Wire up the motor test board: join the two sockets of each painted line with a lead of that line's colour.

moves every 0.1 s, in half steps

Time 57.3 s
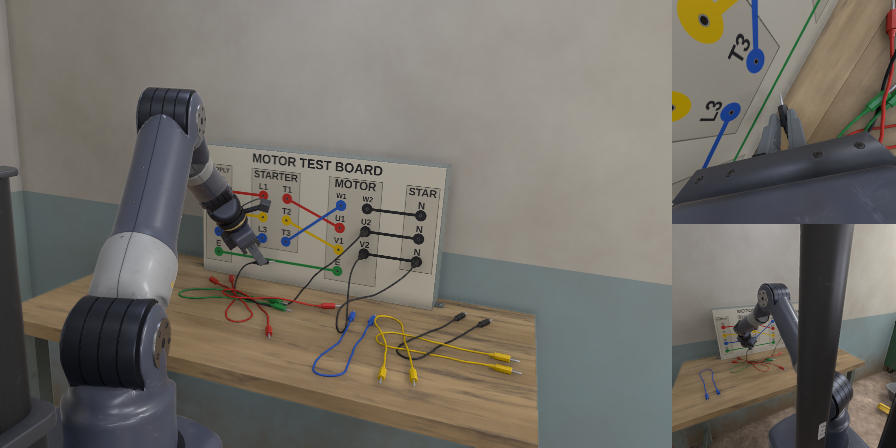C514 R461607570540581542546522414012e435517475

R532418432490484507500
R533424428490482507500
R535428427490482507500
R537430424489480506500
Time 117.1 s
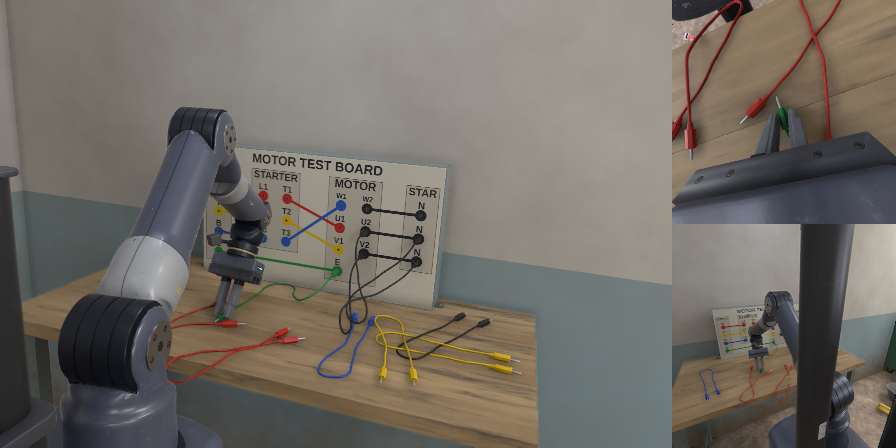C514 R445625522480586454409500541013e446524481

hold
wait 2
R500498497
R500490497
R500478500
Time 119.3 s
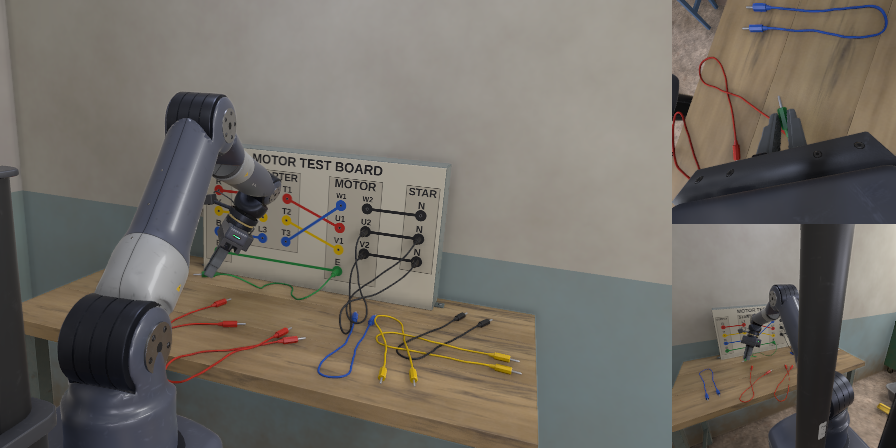C514 R433608541451586488478501598012e447518475

R486488525501538499500
R486490525500538500500
R486490525501538501500
R486490525501538501500
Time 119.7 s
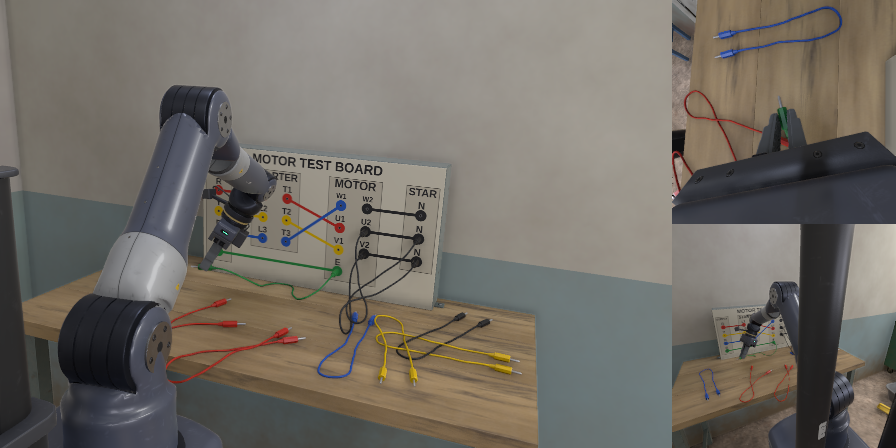C514 R430606547450587503508501600012e446516472

R487490527500538500500
R488492525500538500500
R488490525500538500500
R487488527501538499500
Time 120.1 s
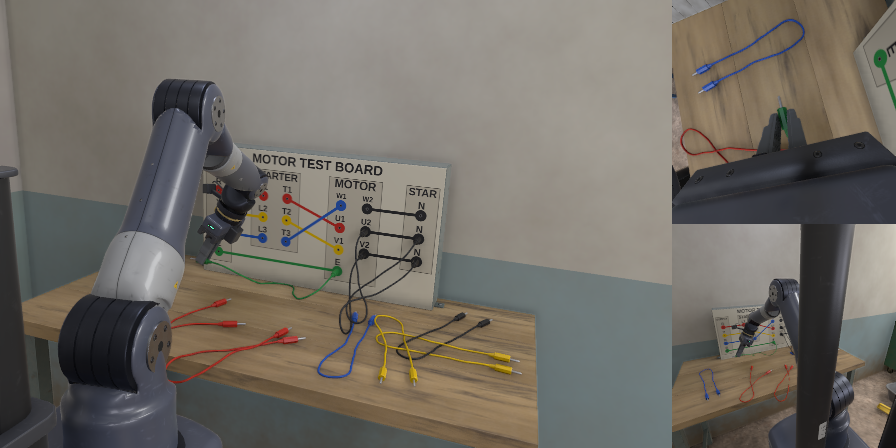C514 R427605554453587517536501593012e443514470

R487492524501536499500
R488492523500536500500
R488490525501538501500
R490490527501538501500
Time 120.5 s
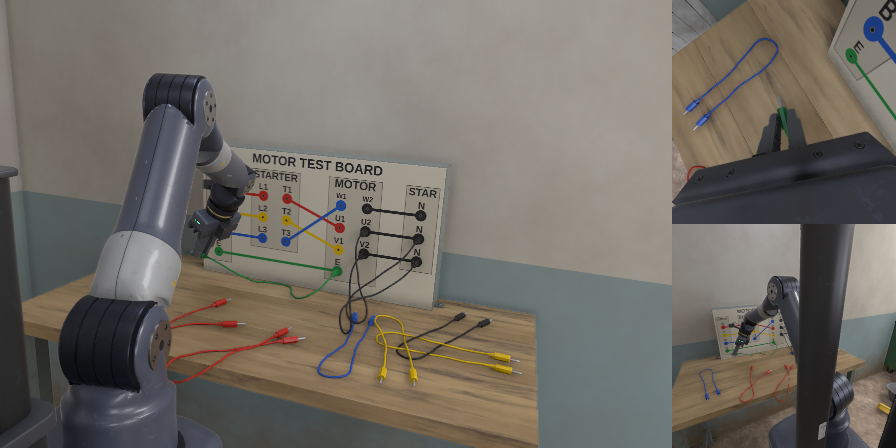C514 R424603559460587530561501579012e440512468

R490492524500538500500
R490492524500538500500
R490492524500538500500
R490492524500538500500
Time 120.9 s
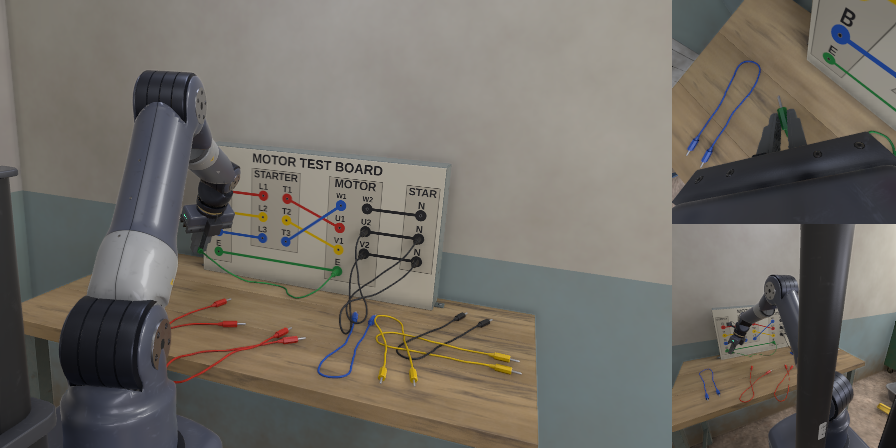C514 R422602565471587540581501559012e437511467

R490492524500538500500
R491492525500538500500
R491494523500538500500
R491494523500538500500
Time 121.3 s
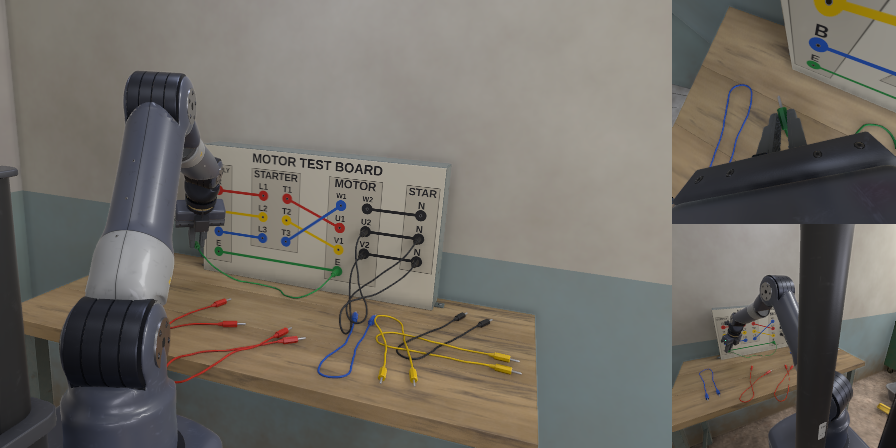C514 R420601571483587546594500533012e433511468

R491492523501538499500
R491494523500538500500
R491494523501540501500
R493496521501540501500
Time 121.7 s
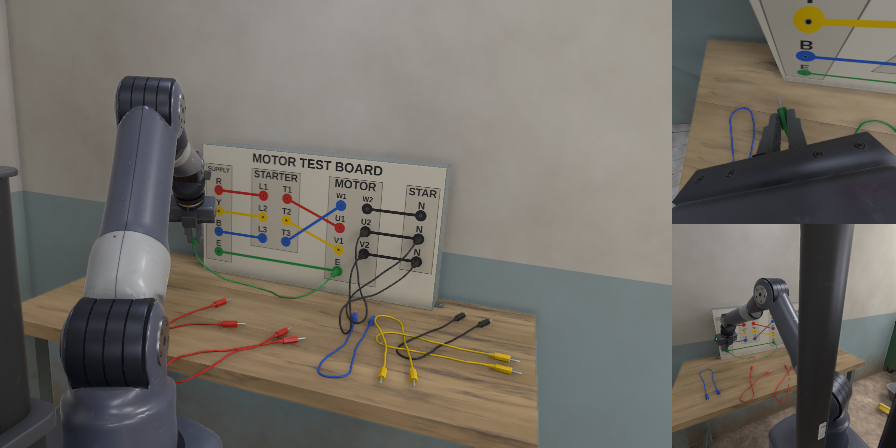C514 R418600576498587550600500505012e428513470

R491496520500538500500
R491496520500538500500
R493494518500538500500
R494496517500534500500
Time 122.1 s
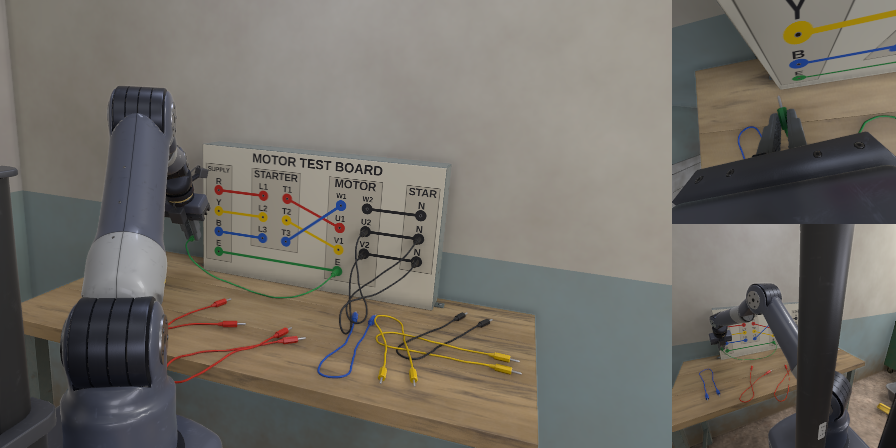C514 R416599581512587548597499477012e424517474

R494498511500526500500
R496498507501516501500
R500496503501508501500
hold
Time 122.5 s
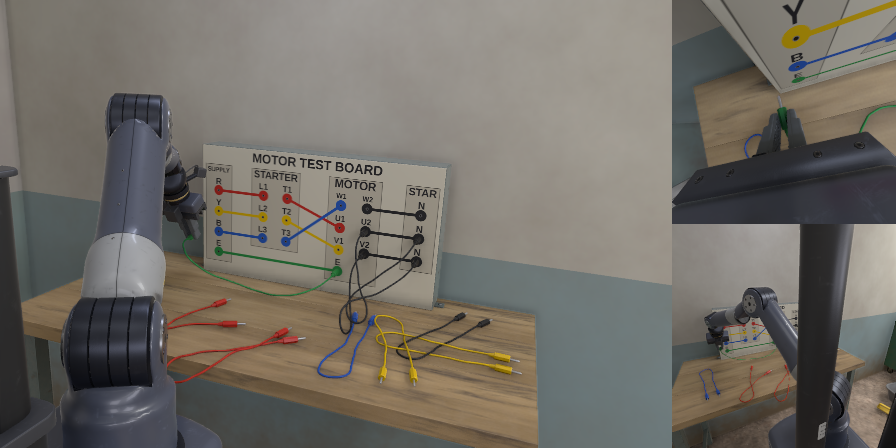C514 R415599583517587547594500467012e421520477

hold
R500498497
R501500499
R510510499
R520524497
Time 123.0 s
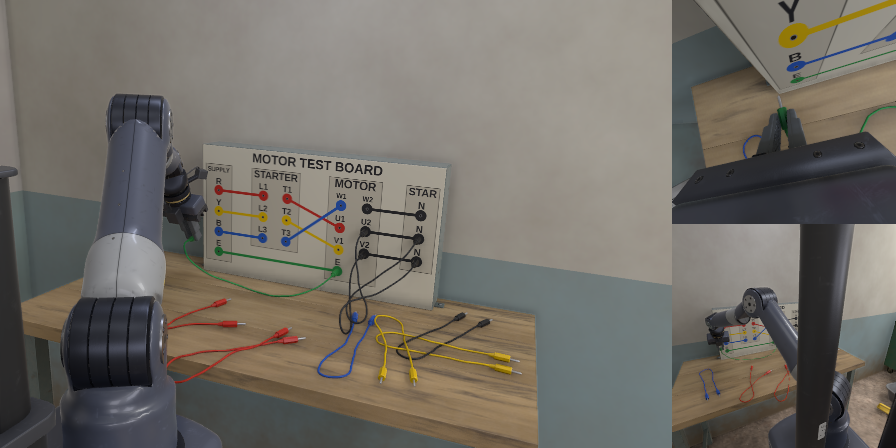C514 R416601583516587547594500467012e422520477

R534542497500500500500
R544552499
R542544506
R530528513
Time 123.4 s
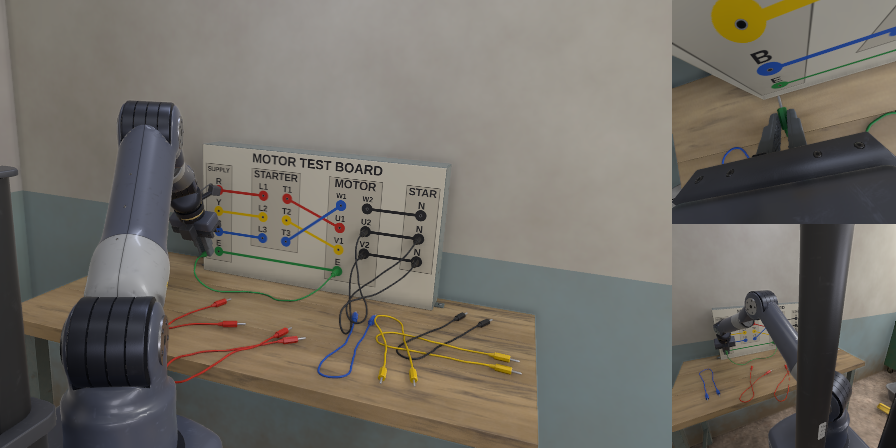C514 R425611584516587547594500467012e425523480

R520512517
R511504517
R507496516
R506498509
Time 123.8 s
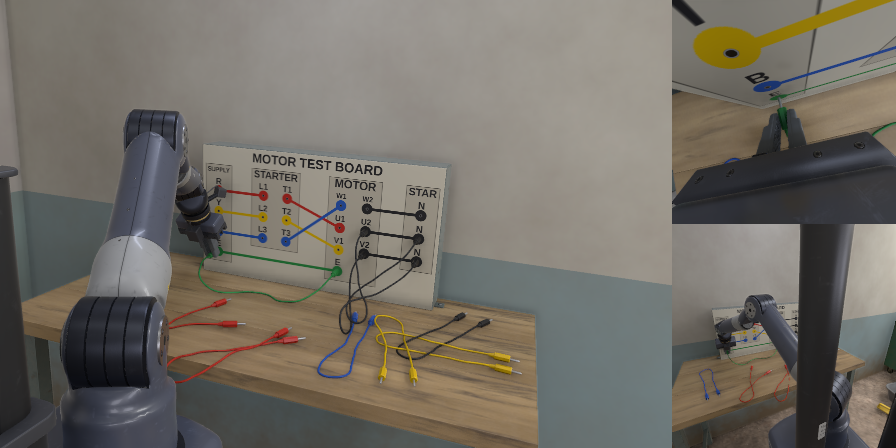C514 R427612588516587546594500467012e426527483

R503498503
hold
hold
R507498516501500499500
R511498528
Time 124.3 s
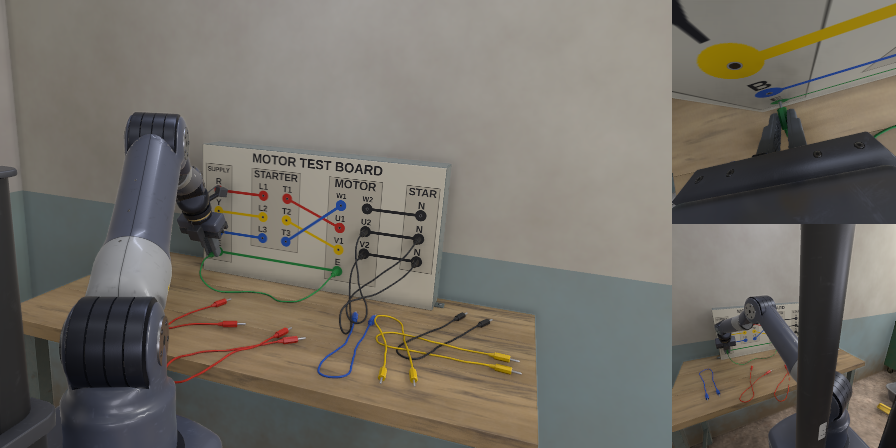C514 R427612590517587546594499467012e426528484

R514500534504500499500
R514500534507500499500
R511500528
R511500528506498500500
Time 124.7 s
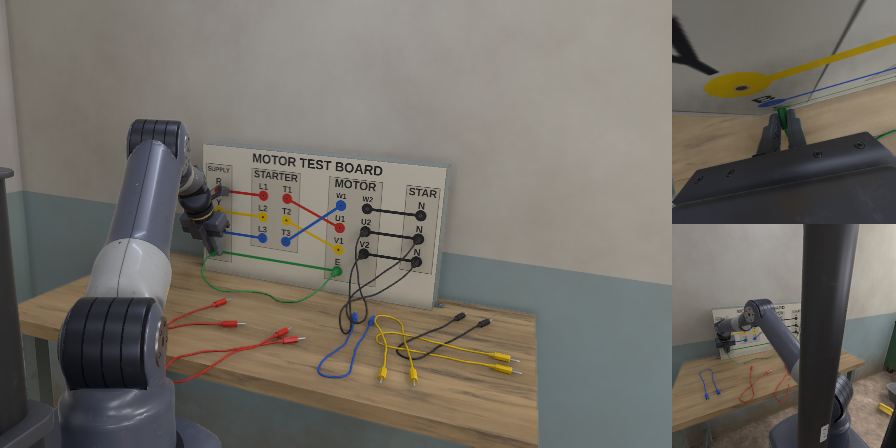C514 R428612591517588545594499467012e426531487

hold
R508500526510500499500
R506500514510500499500
R501498504506500500500
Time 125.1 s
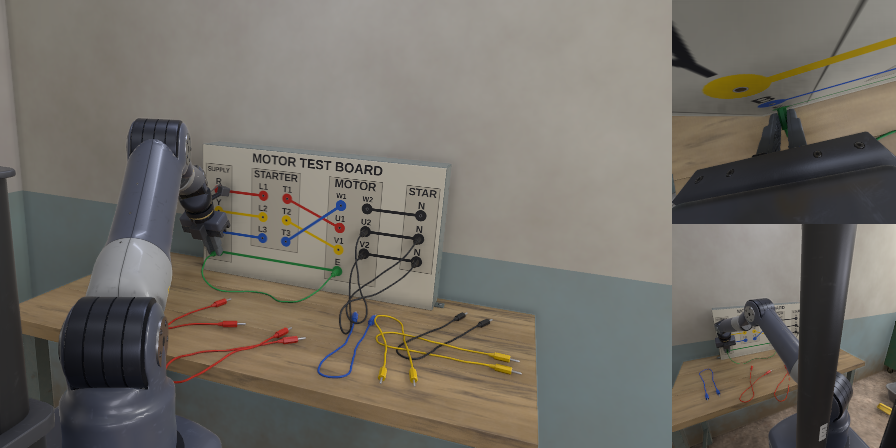C514 R428612591516588545594499467012e427531486

R503498503
hold
hold
R503498503503500500516
R501496499
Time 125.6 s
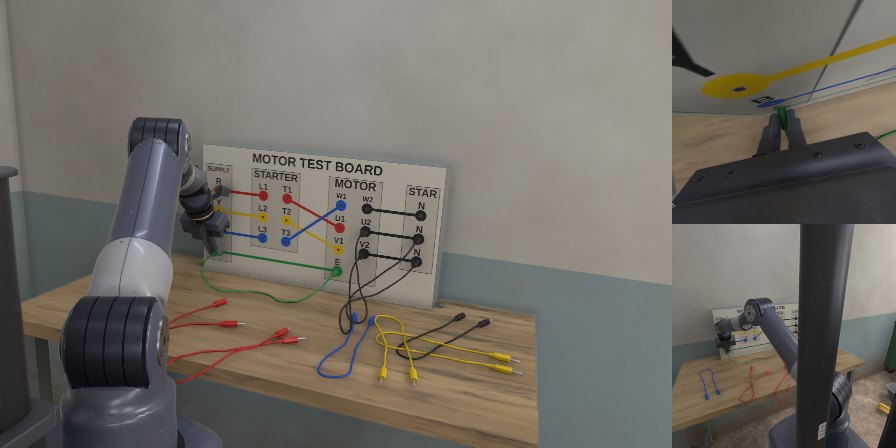C514 R428612592516587546594500467015e427530486

R499490493
R496480484
R493466479501498499500
R490460473500494500500
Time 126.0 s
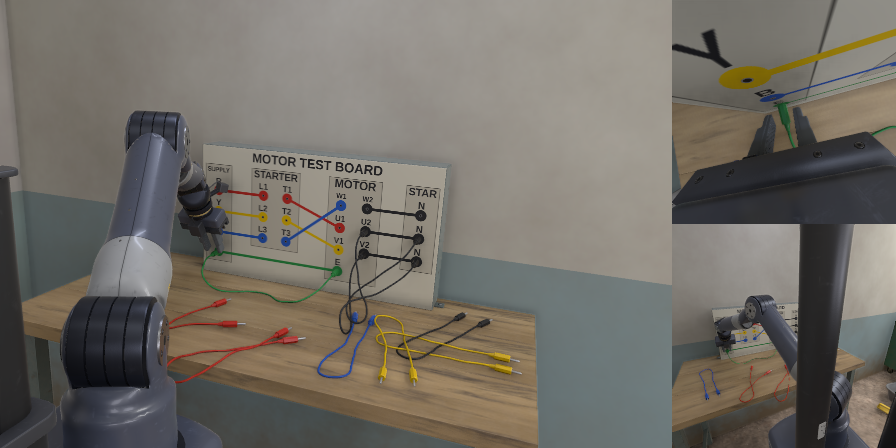C514 R427609589516587547595500468028e426526483

R486466472500486500500
R485478473500478500500
R483488477500468500500
R483496477500464500500
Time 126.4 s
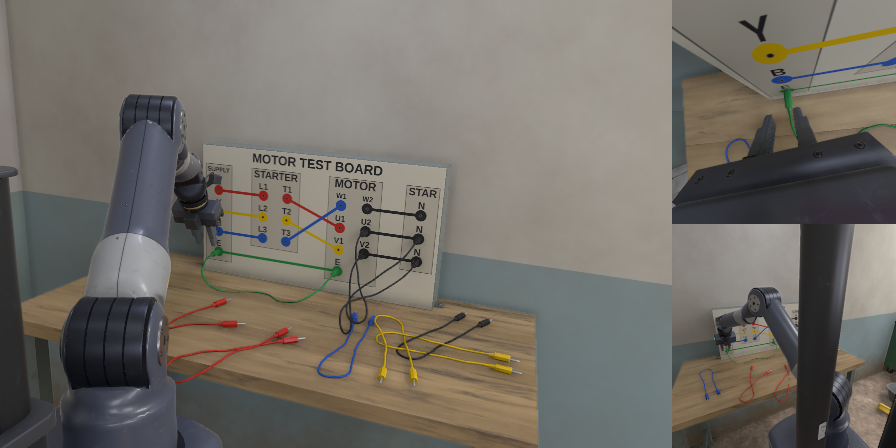C514 R423603584509587549599500483028e427520477

R482498479500462500500
R480498477500462500500
R480498477500462500500
R482500479500462500500
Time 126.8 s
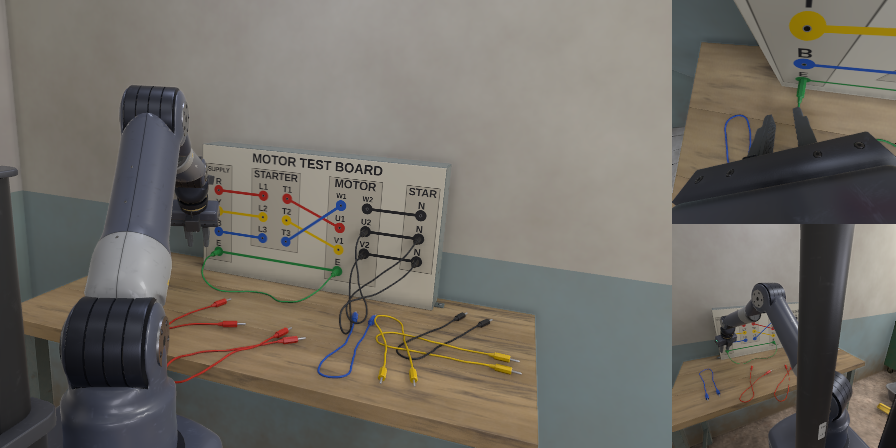C514 R419604579495587549599499512028e429516474

R483498477500462500500
R482498476500462500500
R480500477499462501500
R482500476499462501500
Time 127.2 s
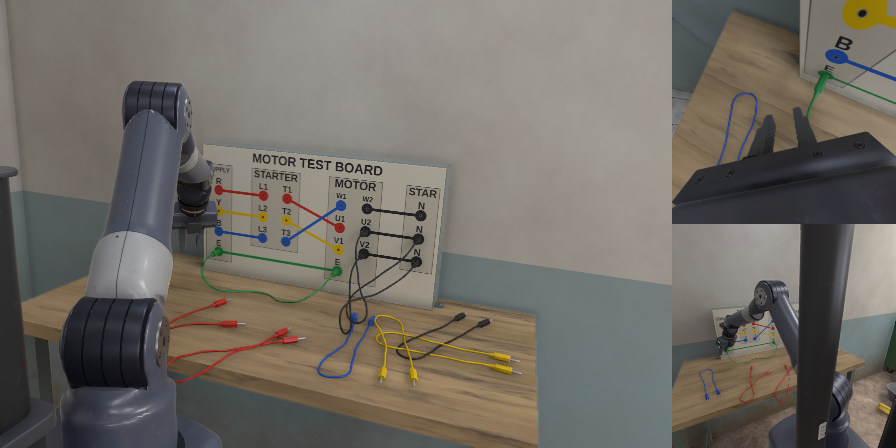C514 R414604575481587545592500540028e431515472

R482500476501462501500
R480500474501462501500
R482498476500462500500
R483498474500460500500
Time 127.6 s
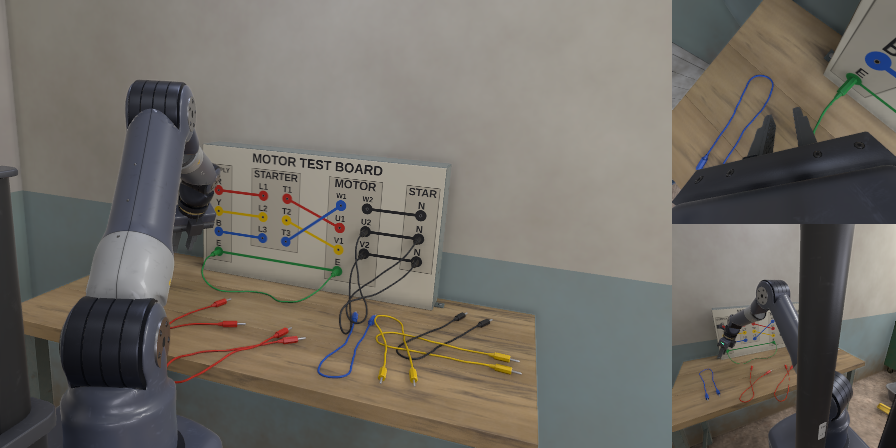C514 R410604570468587538577500564028e432515472

R483500474500462500500
R483500474500462500500
R483500474500462500500
R483500474500462500500
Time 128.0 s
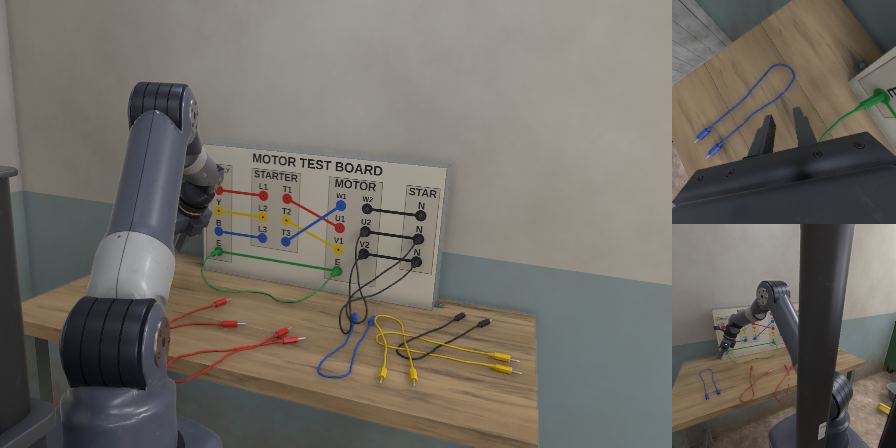C514 R406604565459587527555501583028e433515473

R485500473500462500500
R485500473500464500500
R485500473500462500500
R485500473500462500500
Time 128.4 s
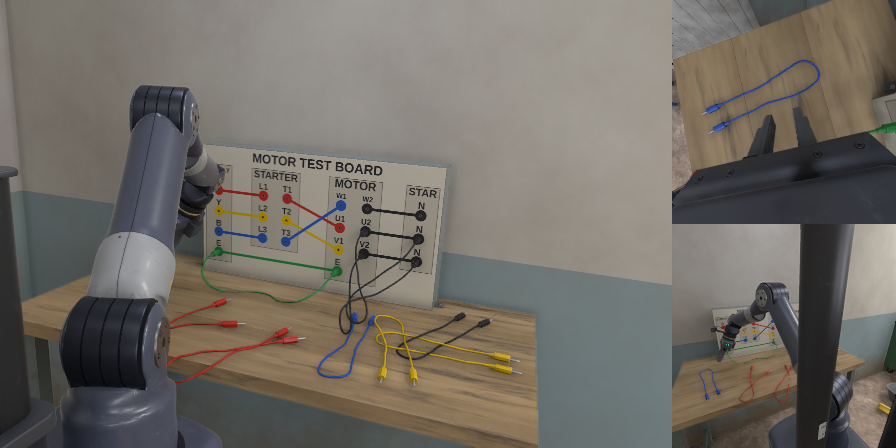C514 R403605559453587514529501596028e433517474

R485500473500462500500
R485500473500462500500
R485502473499462501500
R485500473500462500500
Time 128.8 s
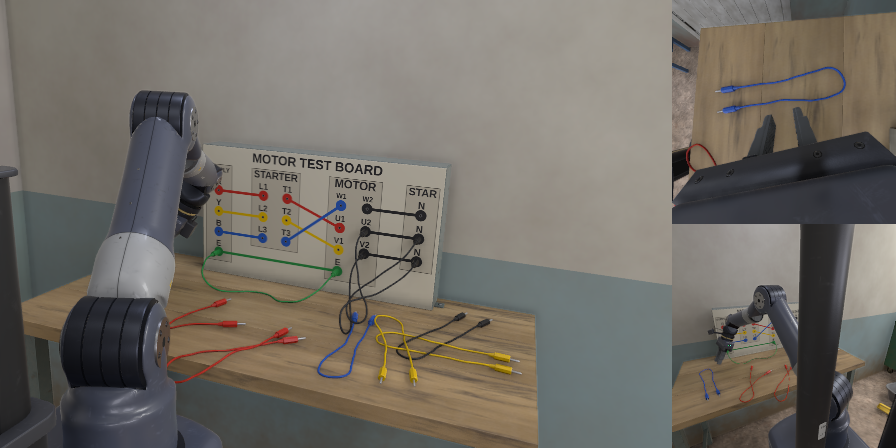C514 R399605554450587499500501600028e432519477

R488500473500462500500
R488500473500464500500
R488502473500462500500
R488500473500462500500
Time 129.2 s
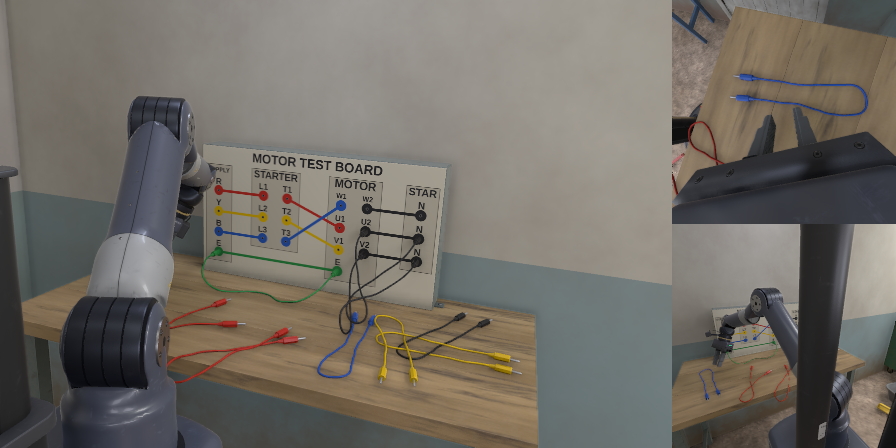C514 R396606548453587485472501596028e430521479

R488500473499462501500
R488500473499462501500
R489500474500462500500
R489500474501462501500
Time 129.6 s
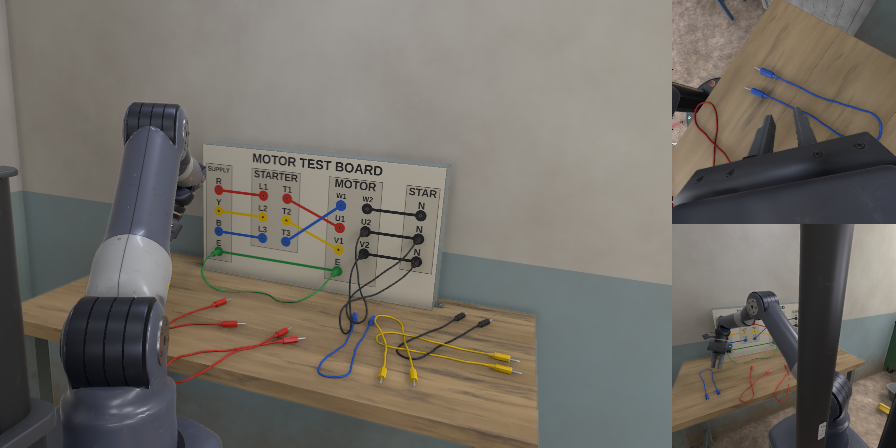C514 R393606543459587472445501584028e427524481

R489502474501464501500
R490502476500464500500
R489500474500462500500
R490500473500462500500
